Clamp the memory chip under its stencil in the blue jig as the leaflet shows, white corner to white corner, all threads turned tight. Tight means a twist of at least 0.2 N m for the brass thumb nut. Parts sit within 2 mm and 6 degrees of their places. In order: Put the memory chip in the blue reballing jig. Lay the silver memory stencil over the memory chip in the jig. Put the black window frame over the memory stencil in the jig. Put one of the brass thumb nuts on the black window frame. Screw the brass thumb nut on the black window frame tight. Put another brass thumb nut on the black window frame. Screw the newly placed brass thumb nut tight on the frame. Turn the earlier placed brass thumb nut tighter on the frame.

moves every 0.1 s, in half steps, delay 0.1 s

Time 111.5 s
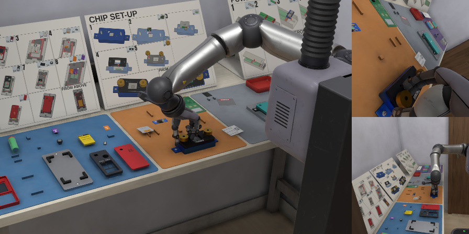C529 R513711604500600500581500559033t513516605i520562605m505562605r492534555e554636619

R496498500500432500500
R498498500500404500500
R498498500500396500500
R500498498500394500500
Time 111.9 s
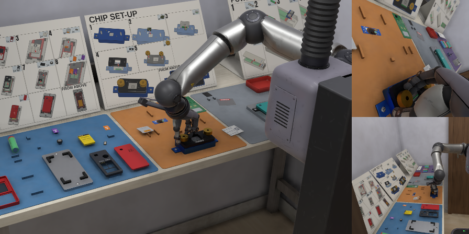C529 R512711604500600500547501588033t513516605i520562605m505562605r492534555e556632619

R500500498500400500500t500505500i500497500m500496500
R502500498502428500500t500506500i500496500m500495500
Rm500495500
R500498498t500505500i500496500m500495500
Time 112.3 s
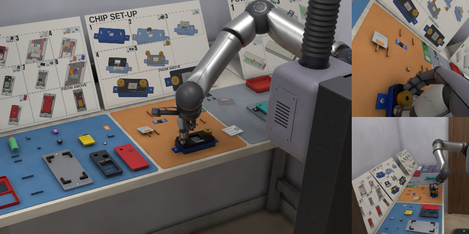C529 R512711604500600500503500600024t513521605i520559605m505558605r492534555e559627622

Rt500505500i500496500m500495500
Rt500500499i500496500m500495500
Ri500496500m500500499
Rt500508498i500499499m500497498
Rt502520494i499494498m500492496r500500498
Rt503529490i499490497m500487495
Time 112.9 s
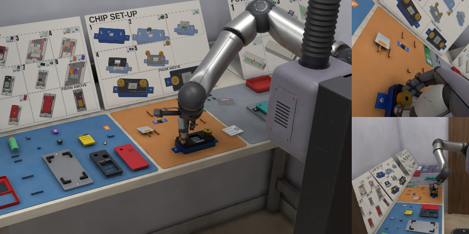C529 R512711604500600500502500600020t513522604i520555605m505555605r492534555e560627622

R500498498500502500500t502522493i499491498m500489497r500500497e501508504
R500498500500514500500m499489496
R500500500500530500500i498491497r500500498
R500500500500542500500r500500498
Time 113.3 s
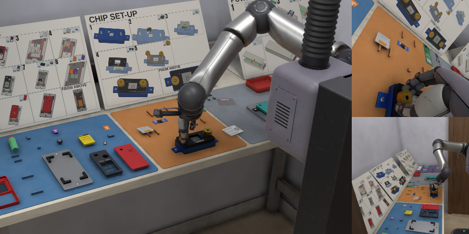C529 R512711604500600500506500600018t513524604i520555605m505555605r492534552e559628622

R500500500500548500500r500500498
R502498500500546500500t505524491i499490497m500488495r500500498
R502498500500542500500t507527490i498489497m500486494r500500498
R504500500500538500500t509529488i498488496m500484493r500500498
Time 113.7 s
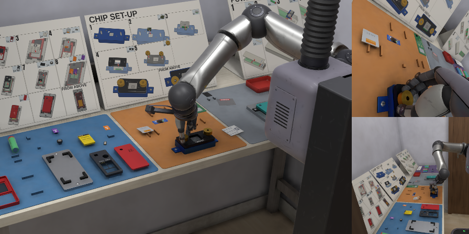C529 R512711604500600500534500594017t508525604i520553605m505555605r492534550e557631620

R504500499500536500500r500501498
R504500499500536500500t511529488
R502498498500536500500t513530487
R502498498498526500500
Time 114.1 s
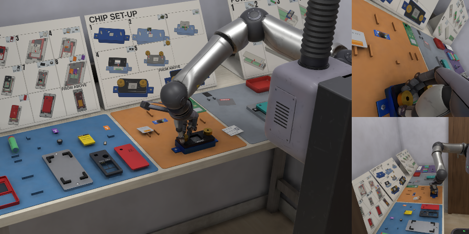C529 R512711604500600500550500587017t507525604i520553605m506555605r492535548e556633619

Rr500501499
R500498500500506500500
Rt514529487i497487495
hold
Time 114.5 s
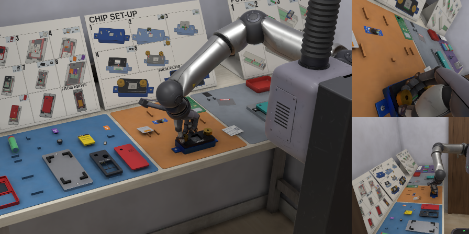C529 R512711604500600500557500582016t507525604i521554605m506554605r492536547e555634619

Rt516529487
R500498502500494500500t516526490i497489496m499488495
R500498504500484500500t516523491i498490496m499489495
R500500504500480500500t508512497i499495499m499494498
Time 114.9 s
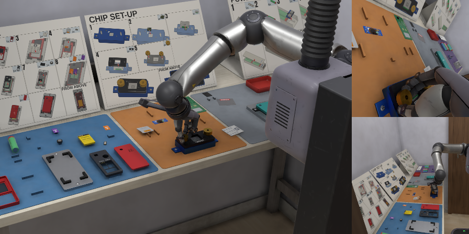C529 R512711604500600500556500583017t509525604i520555605m506554605r492536547e555633619

R500500504500484500500t498501500i500499500m501500500
Rt498499499i500501500m501502500
R498500504t499498499i500503500m501503500
Rt500498499i500504500m500504500
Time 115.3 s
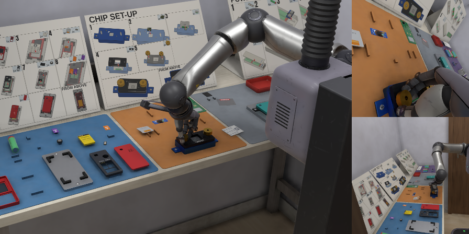C529 R512711604500600500549500587021t507522604i520555605m506555605r492536547e556633620

Rt502494500i500507500m500507500r500499502
Rt505494500i500504500m499505500r500499504
Rt506495501r500498505
Rt504499500i500501500r500499505
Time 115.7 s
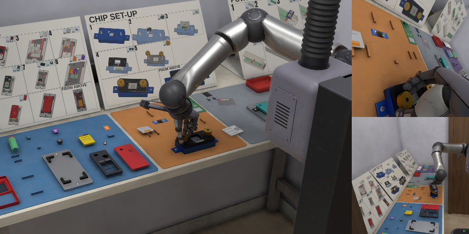C529 R512711605500600500549500587033t511515604i520561605m505562605r492535550e556633620

Rr500499505
R500498498500506500500
R502498498500518500500t500501500
R500498498500522500500
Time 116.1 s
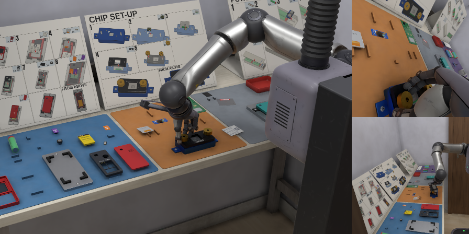C529 R512711605500600500550500587033t512516604i520562605m505562605r492534555e556633620

hold
R500500500500508500500
hold
hold
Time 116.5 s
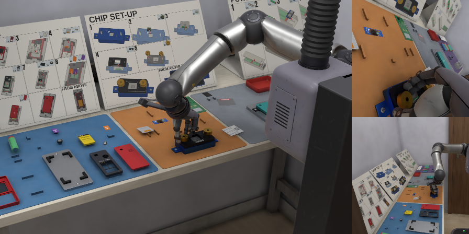C529 R512711605500600500558500582033t512516604i520562605m505562605r492534555e555634619

hold
R500498498
hold
R500498498500478500500
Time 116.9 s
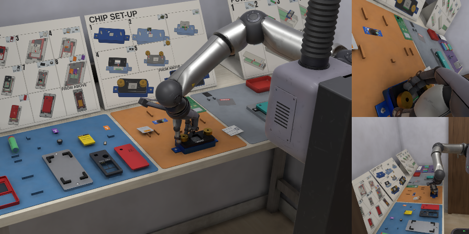C529 R512711605500600500558500582033t512516604i520562605m505562605r492534555e555634619

R500498496500438500500
R500498496502402500500
R501498494502382500500
R500498496500398500500t500504500i500496500m500495500
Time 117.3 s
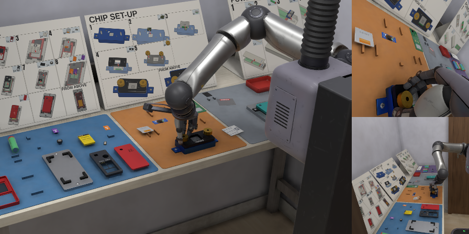C529 R512711604500600500517500599033t512516604i520562605m505562605r492534555e558629621

R500498496500434500500
Ri500496500m500495500
R500500498t500503500i500496500m500495500
Rt500503500i500496500m500495500
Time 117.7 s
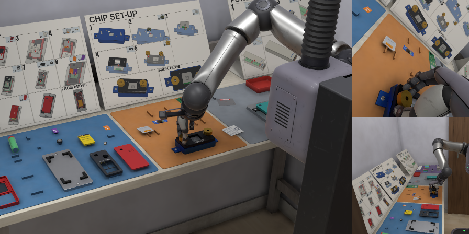C529 R512711604500600500488500599023t513521604i520557605m505556606r492534555e561626623

Rt500503500i500496500m500500499
Rt500504500i500496500m500500499
Ri499498500m500496499
Rt501514496i498493498m500490497r500500498
Rt502520494i498490497m500487496
R500500498500508500500r500500497
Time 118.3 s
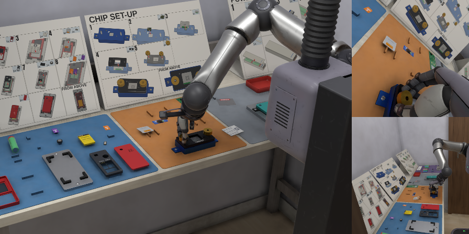C529 R512711604500600500488500599019t513523604i520554605m505555605r492534554e561626623

R500500498500522500500t502519493i499490496m499487495
R500500498500536500500i499490497r500500498
R500500498500546500500t502521493r500500498
R500498498500546500500t503522492i498489497m500486495r500500498
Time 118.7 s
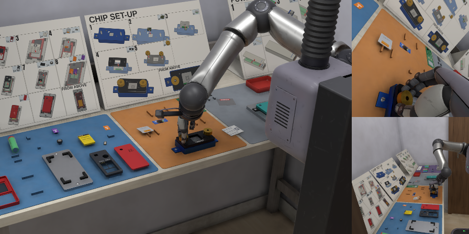C529 R512711604500600500505500600018t511524604i521553605m505555605r492534552e559627622

R500498498500544500500t504525491i497488496m500485494r500500498
R502498498500540500500t506527489i497487495m500483493r500500498
R502500498500538500500m499483492r500500498
R502500498500536500500t509527489r500501498
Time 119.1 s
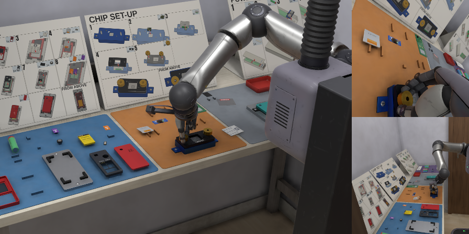C529 R512711604500600500531500595017t507524604i520552605m507555606r492534549e557630620

R502500498500536500500
R504498497500530500500
R504498497500520500500t513528489i498489496m498482492r500501499
hold
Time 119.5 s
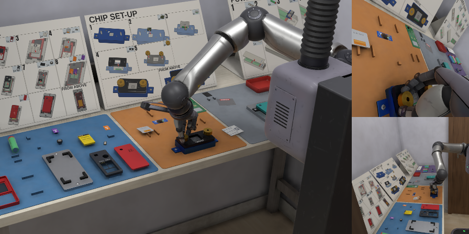C529 R512711604500600500544500590016t506524603i521551604m507555606r492535548e556632619

Rt515528488
hold
Rt516528488m497481491r499501500
R502500496500500500500t516526489i497490496m497483492
R504500499498490500500t517523491i497491497m497485493
R506500499498480500500t513517495i498494498m498489496
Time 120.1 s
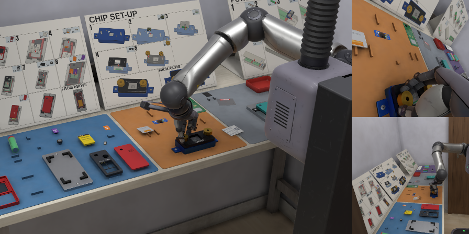C529 R512711604500600501545500589016t507524604i521551605m507555606r491536547e556632619

R506500499498482500500t504506499i499498499m500496499
R506500499500488500500t498500500i500500499m501501500
R504500499t497498500i500501500m501502500
Rt498497499i500502500m501504500
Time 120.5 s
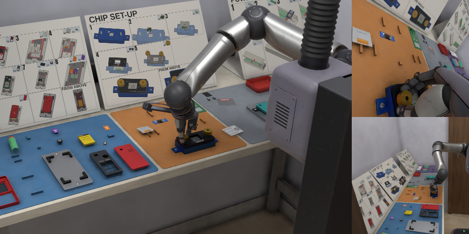C529 R512711604500600500536500593020t508522604i522553605m507556606r491536547e557631620

Rt499496499i500503500m501505500
Rt502494500i500508500m500507500r501499503
Rt504496500i499508500m499507499r501498505
Rt505498501i498505500r501498506
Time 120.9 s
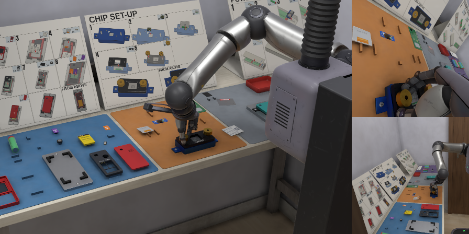C529 R513711604500600500536500593030t508518604i522559605m507561606r491536548e557631620

Rm498502500r500499505
R500498500500502500500m499498500r500499504
R500498500500512500500t501500500r500500502
R500498500500522500500t501500500
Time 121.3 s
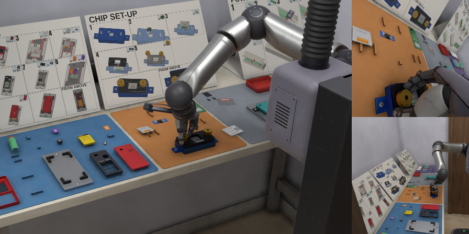C529 R513711604500600500536500593034t512517604i520562605m506564605r492534555e557631620

R500500498500520500500
hold
hold
hold
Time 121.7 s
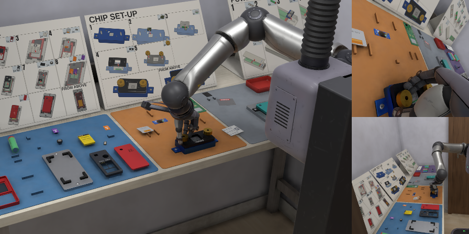C529 R513711604500600500545500589033t512517604i520562605m506562605r492534555e556632620

R502470500502498502500t500497500i500503500m500503500
R504440499503494508500t500495500i500505500m500505500
R513404496509480525500t500490500i500509500m500509500
R525386491517464542500t500496500i500503500m500503500e567410527
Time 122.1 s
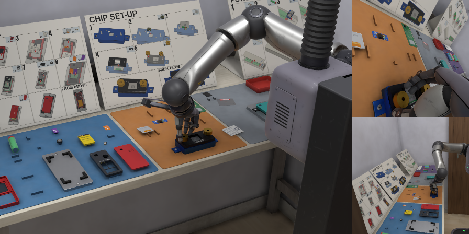C529 R513705604498600501544500590039t512514604i520566605m506566605r492534555e559626621

R532384490524456551500t500490500i500509500m500509500
R532396488526456550500t500497500i500503500m500503500
R523418491521466539500t500489500i500511500m499511500
R515440492517476528500t500487500i500512500m499512500
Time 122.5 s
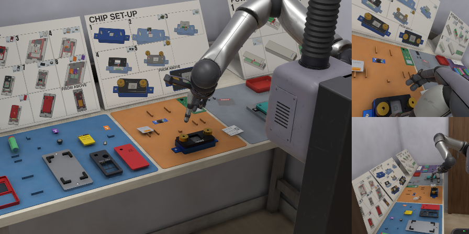C529 R517685603467594510519496598057t512505605i520574605m506574605r492534555e571612624

R506464497510486515500
hold
R500494498
hold
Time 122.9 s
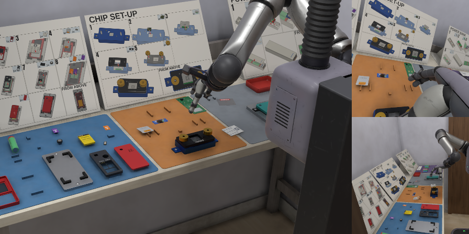C529 R518681603460591512514493599079t512493604i520585605m505585605r492534555e574609624

hold
hold
hold
hold
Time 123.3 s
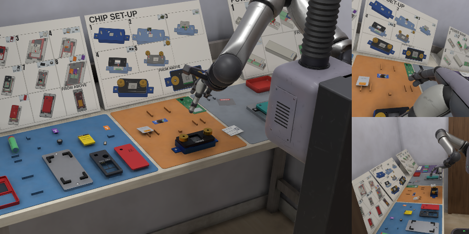C529 R518681603460591512514493599079t512493604i520585605m505585605r492534555e574609624

hold
hold
hold
hold
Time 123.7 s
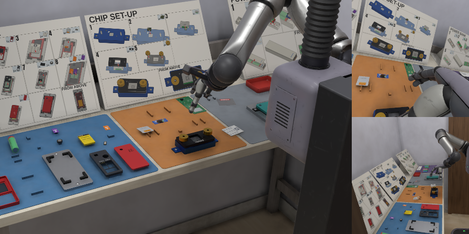C529 R518681603460591512514493599079t512493604i520585605m505585605r492534555e574609624

done
